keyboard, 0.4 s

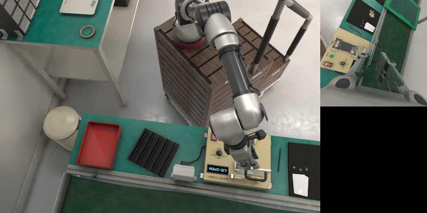R 230 962 219, 43 87 -23, -8 -22 -97, 24. Camera 1319, -8 91 41, 100 8 0

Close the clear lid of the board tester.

> d17 f44 s39 i2 e3 l2
